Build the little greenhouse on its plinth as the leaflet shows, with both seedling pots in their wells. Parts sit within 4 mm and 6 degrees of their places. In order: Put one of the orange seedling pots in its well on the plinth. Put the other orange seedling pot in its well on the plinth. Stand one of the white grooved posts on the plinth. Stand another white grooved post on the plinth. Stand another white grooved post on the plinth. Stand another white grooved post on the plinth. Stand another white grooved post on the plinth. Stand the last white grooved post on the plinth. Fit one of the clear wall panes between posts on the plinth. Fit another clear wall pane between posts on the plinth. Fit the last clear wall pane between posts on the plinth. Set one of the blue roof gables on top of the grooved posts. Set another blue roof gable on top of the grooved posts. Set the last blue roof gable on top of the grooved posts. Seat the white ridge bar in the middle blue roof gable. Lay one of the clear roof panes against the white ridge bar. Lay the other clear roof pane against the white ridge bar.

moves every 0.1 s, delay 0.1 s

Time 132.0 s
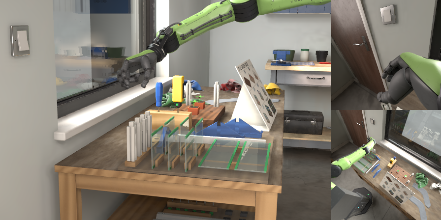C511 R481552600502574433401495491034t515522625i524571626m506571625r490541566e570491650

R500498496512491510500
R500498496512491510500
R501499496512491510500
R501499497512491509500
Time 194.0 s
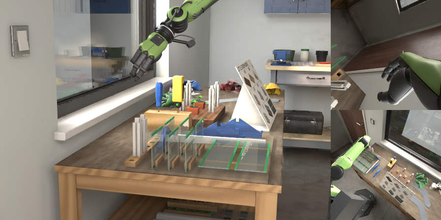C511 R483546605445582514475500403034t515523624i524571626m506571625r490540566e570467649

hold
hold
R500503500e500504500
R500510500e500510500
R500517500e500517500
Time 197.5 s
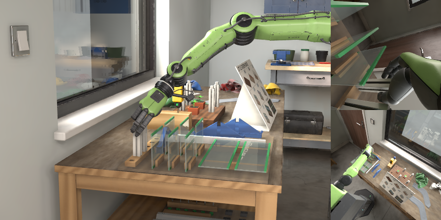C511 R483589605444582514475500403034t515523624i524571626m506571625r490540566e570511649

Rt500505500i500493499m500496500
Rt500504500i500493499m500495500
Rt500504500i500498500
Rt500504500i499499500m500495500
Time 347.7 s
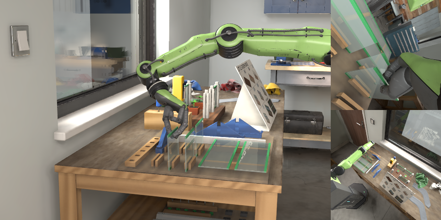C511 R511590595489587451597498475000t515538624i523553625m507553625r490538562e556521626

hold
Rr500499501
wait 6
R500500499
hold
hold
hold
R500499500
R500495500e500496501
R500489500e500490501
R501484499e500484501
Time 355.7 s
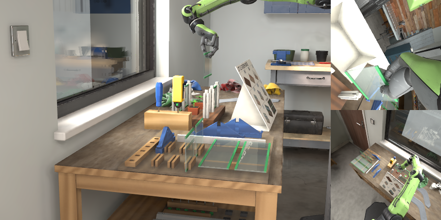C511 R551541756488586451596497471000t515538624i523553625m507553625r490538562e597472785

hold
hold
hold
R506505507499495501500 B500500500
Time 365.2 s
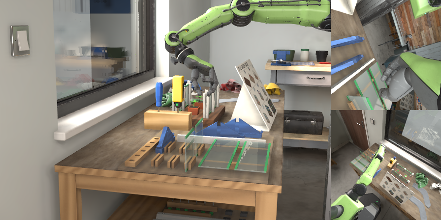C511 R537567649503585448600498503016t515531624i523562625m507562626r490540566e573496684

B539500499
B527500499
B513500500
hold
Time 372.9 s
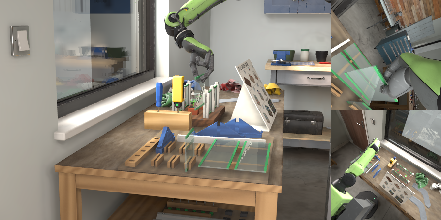C511 R533549629491587451597496475000t515538624i524554625m507553625r490539561e570472677

R501477500e500478500
R502476501e500478500
R502476501e500478500
R501476500e500478500
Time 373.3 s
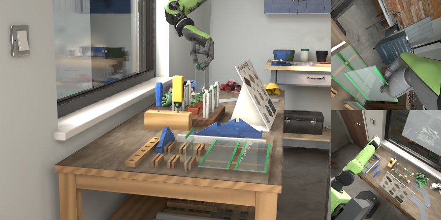C511 R533540629491587451597496475000t515538624i524554625m507553625r490539561e570462677

R501477500e500478500
R501480500e500478500
R502486501e500482501
R501491500e500489500
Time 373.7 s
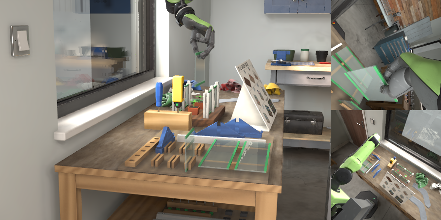C511 R533530629490587451597497475000t515538624i524554625m507553625r490539561e570450678

R500496500
hold
hold
hold
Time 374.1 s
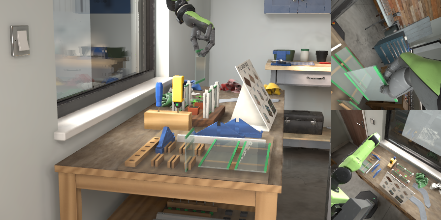C511 R533529629490587451597497474000t515538624i524554625m507553625r490539561e570450678

hold
B499500498
B495500490
B488500477
B482501464
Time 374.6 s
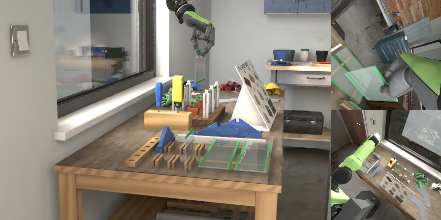C511 R533529631489587452596497474000t515538624i524554625m507553625r490539561e570450680

R501498506 B476501452
R501498506 B471501443
R501499503 B466502436
B463502429
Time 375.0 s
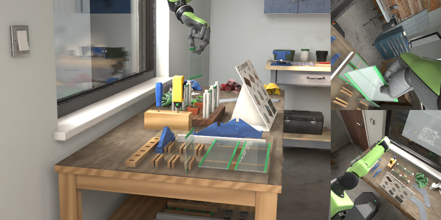C511 R532529670482587454591497459000t515538624i524554625m507553625r490539561e578450716

R502499501 B461503425
B461503422
B461503424
B461503427
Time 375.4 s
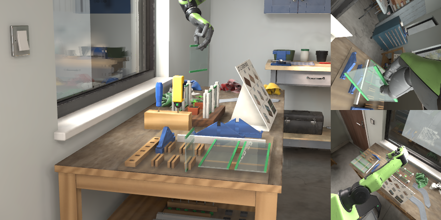C511 R541529724472587459579497439000t515538624i524554625m507553625r490539561e597450759

B463503431
B468502437
B472502447
B477501456
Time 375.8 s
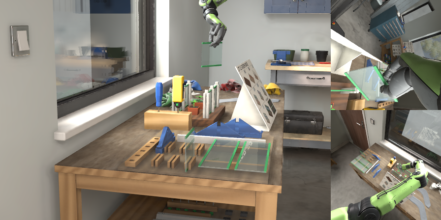C511 R560529770464586465565497424000t515538624i524554625m507553625r490539561e620450791

R498499497 B483501468
B489501479
R498500496
hold
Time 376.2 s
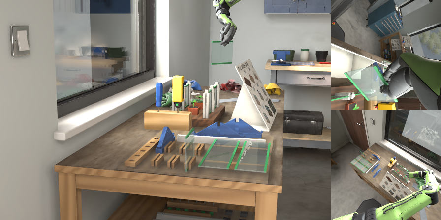C511 R571529787461586469558497419000t515538624i524554625m507553625r490539561e630450801

hold
hold
hold
hold
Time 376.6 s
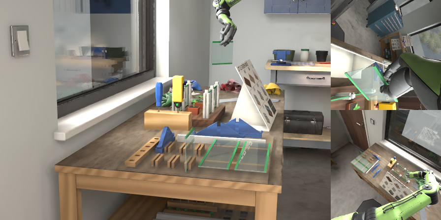C511 R570529786461587469559497419000t515538624i524554625m507553625r490539561e629450801

R497499504501504500500 B500500500
R491499507502509500500
R486499510502512500500
R485498513502514501500
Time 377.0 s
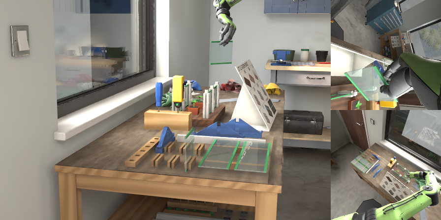C511 R568529788459587472554498416000t515538624i524554625m507553625r490539561e630450801

R485498515502516501500
R485498515501516500500
R486497515501516500500
R486497515501516501500
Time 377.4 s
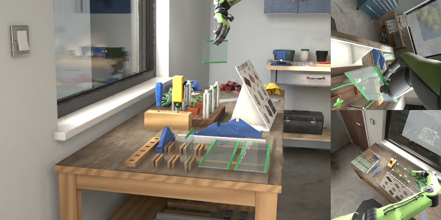C511 R561528795454588486531501405000t515538624i524554625m507553625r490539561e631451803

R485497515500516501500
R486497516500516501500
R487497517499516500500
R488496516499516500500
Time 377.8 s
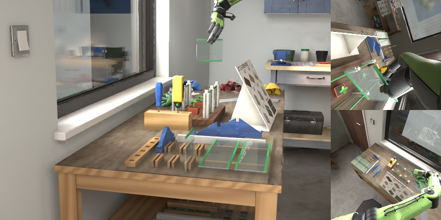C511 R555527803451587497507501400000t515538624i524554625m507553625r490539561e633453804

R489497515499516501500
R490497514498514501500
R493497511498510501500
R496498508499507501500
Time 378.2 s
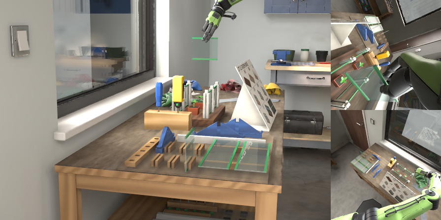C511 R550526809451587506485498401000t515538624i524554625m507553625r490539561e634454805

hold
R500500500
hold
hold
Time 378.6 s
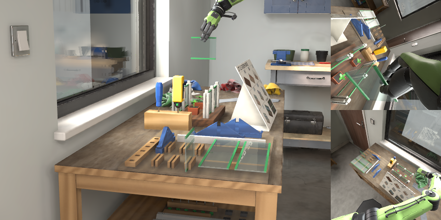C511 R550526811451587508481498402000t515538624i524554625m507553625r490539561e634454805

R499501500e499503499
R500507500e499508499
R500515500e500515500
R500522500e500520500
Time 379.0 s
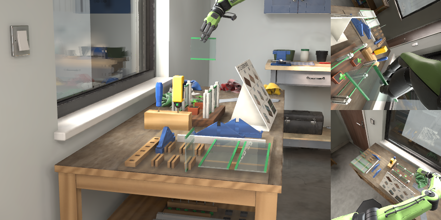C511 R549527811451587507481498402000t515538624i524554625m507553625r490539561e634455805

R500527500e501524501
R500527500e501524501
R499524500e500522500
R499522500e500522500
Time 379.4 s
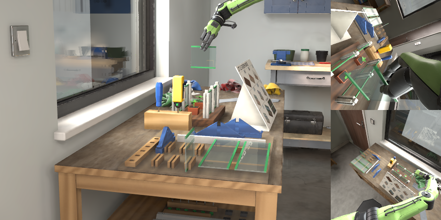C511 R550538811451587508481498402000t515538624i524554625m507553625r490539561e635465805

R499522500e500522500
R499522500e500522500
R499519500e499521499
R499512500e498516499
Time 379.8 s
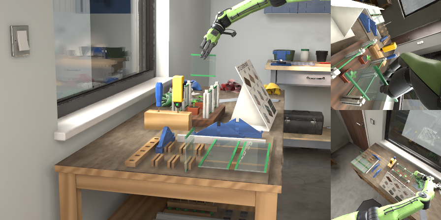C511 R550549811451587508481498402000t515538624i524554625m507553625r490539561e635478805

R500504500
hold
hold
hold
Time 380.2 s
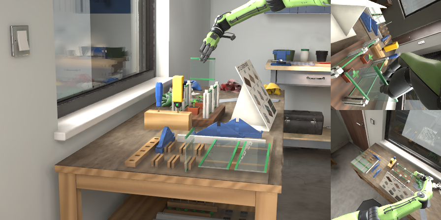C511 R549551811451587507481498402000t515538624i524554625m507553625r490539561e634479805

hold
R501499501
R501498502499501499500
hold
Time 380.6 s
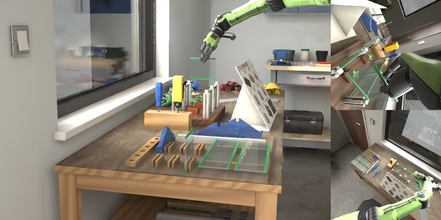C511 R549551811451587507481497402000t515538624i524554625m507553625r490539561e634480805

R501499500500500500500
hold
hold
R500502500
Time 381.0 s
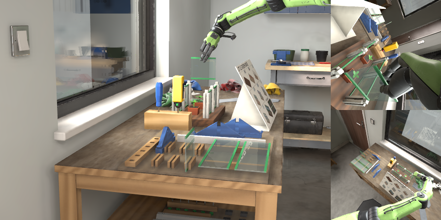C511 R550550811452587507481497402000t515538624i524554625m507553625r490539561e634480805

R500508499e500509500
R500515499e500516500
R500517500e500519500
R499513500e500514500
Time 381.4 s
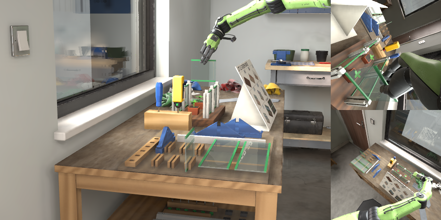C511 R550555811452587507481497402000t515538624i524554625m507553625r490539561e634485805

R500506500
hold
hold
hold
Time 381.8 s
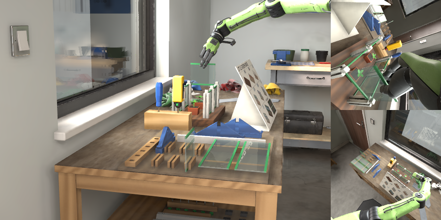C511 R550557812451587507481497402000t515538624i524554625m507553625r490539561e634487805

hold
hold
R500504500e500505500
R500511499e500512500
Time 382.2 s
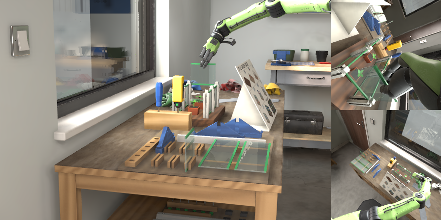C511 R550558811452587507481497402000t515538624i524554625m507553625r490539561e634487805

R500519499e500519500
R500525500e501523501
R500528501e502525501
R500525500e501524501
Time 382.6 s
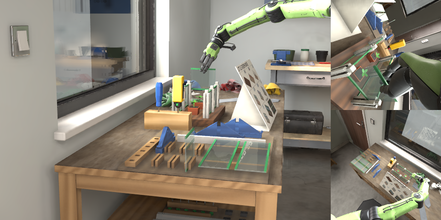C511 R550567811451587507480497402000t515538624i524554625m507553625r490539561e635497805

R500523500e500523500
R499522500e500522500
R499523500e500522500
R499522500e500522500
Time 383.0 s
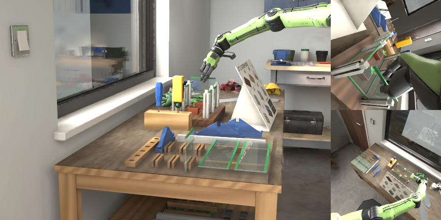C511 R550577811451587508480498402000t515538624i524554625m507553625r490539561e635507805

R499518500e499521499
R499511500e499515499
hold
hold
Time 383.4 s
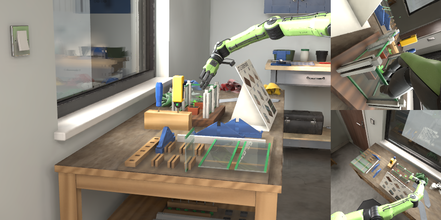C511 R549584811451587507481497402000t515538624i524554625m507553625r490539561e634513805

hold
R501501500
hold
Rt500505498i500498499m500497498
Rt500501500i500499500m500499500
Rt500499500i500501500m500501500
Rt500498500i500503500m500503500
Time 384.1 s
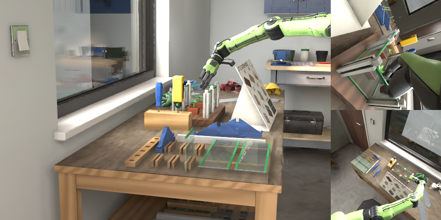C511 R550584811451587507481497402002t515537624i524554625m507553625r490539561e634513805

Rt500497500i500504500m500504500
Rt500494500i500507500m500509500r500500501
Rt500496500m500507500r500501503
Ri500504500r500501504
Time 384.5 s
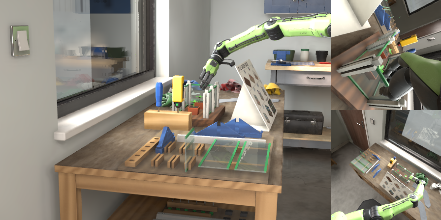C511 R550584811452587507481497402014t515532624i524560625m507561625r490539562e634513805

hold
Rr500501502
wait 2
R500499500
R500494500e500495500
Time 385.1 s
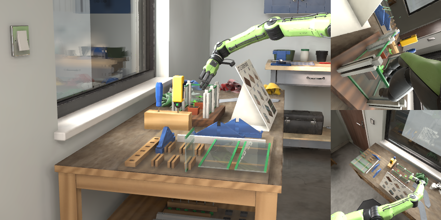C511 R550584811452587507481497402016t515532624i524562625m507562625r490540566e634513805

R500487500e500488500
R501481499e500482500
R501476499e500478500
R501473499e499476499
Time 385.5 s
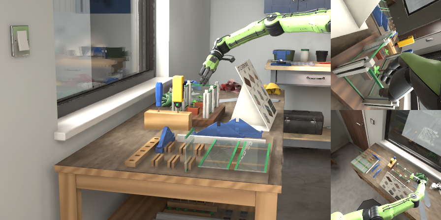C511 R550576811452587507481497402016t515532624i524562625m507562625r490540566e634506805

R501474499e499477499
R501476500e500478500
R501476500e500478500
R501476499e500478500
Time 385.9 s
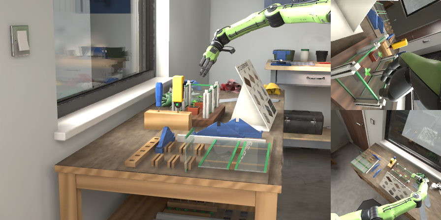C511 R549565812452587506481497402016t515532624i524562625m507562625r490540566e634495805

R501477499e500478500
R501477499e500478500
R501478499e500478500
R501479499e501479500
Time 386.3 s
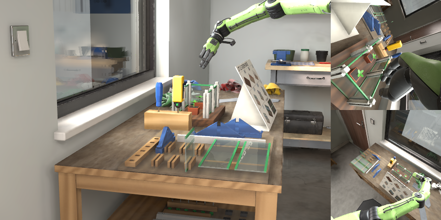C511 R549557811452587506481497402016t515532624i524562625m507562625r490540566e634488805

R501482500e501480501
R501488500e501486501
Re501494501
R500499500
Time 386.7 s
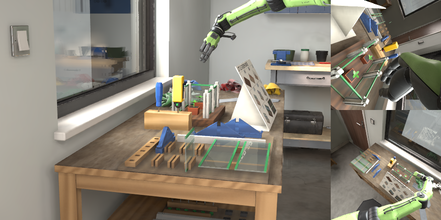C511 R550550811451587507481497402016t515532624i524562625m507562625r490540566e634479805

hold
hold
hold
B500500501
B502500508
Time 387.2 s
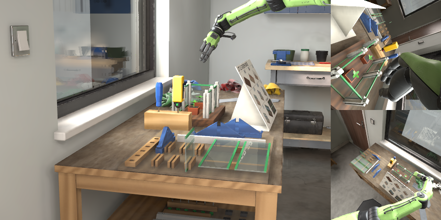C511 R550550811452587507481497402016t515532624i524562625m507562625r490540566e634479805

B506500521
R499500498 B510500536
R497500496 B513501549
R498500495 B516501560
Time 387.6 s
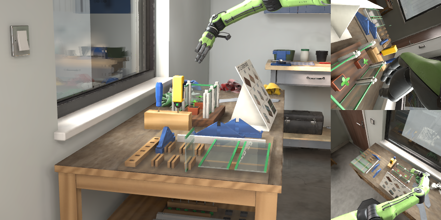C511 R538550791451587502490497401016t515532624i524562625m507562625r490540566e623479793

B518501567
B520501572
R500499499 B521501574
B521501574
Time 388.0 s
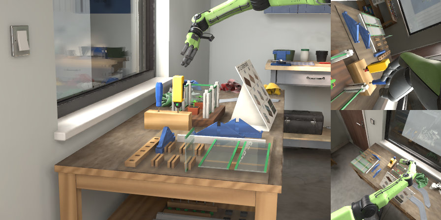C511 R520550744452587492511497401016t515532624i524562625m507562625r490540566e603479764

B519501571
B517501565
R502499501 B515501555
R502499502 B512501543
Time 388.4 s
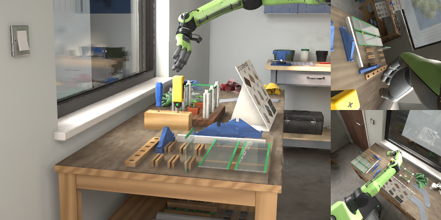C511 R513550701454587484529497404016t515532624i524562625m507562625r490540566e592479740

R501499502 B509500530
R500499503 B505500516
R500500504 B504500505
B511500501
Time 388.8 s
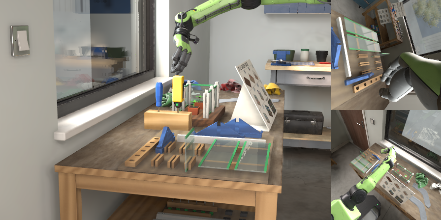C511 R513550683455587480536497407016t515532624i524562625m507562625r490540566e587479723

B524500503
R499500496 B537500505
B547501507
B555501508
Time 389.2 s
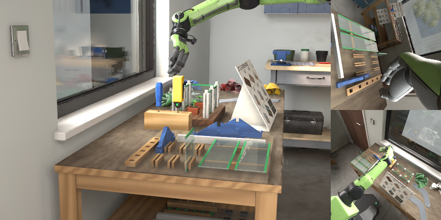C511 R508550667456587479538497407016t515532624i524562625m507562625r490540566e582479708

B561501507
B565500507
B565501508
B562501509
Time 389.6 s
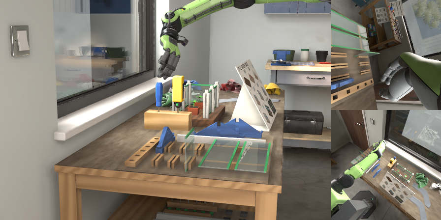C511 R499550637456587478540497408016t515532624i524562625m507562625r490540566e572479680

B557501508
B549500506
B539500505
B528500503
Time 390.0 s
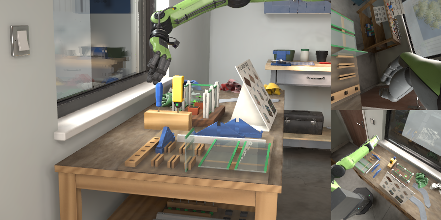C511 R492550611457587478542497409016t515532624i524562625m507562625r490540566e565479656

B515500502
hold
hold
hold
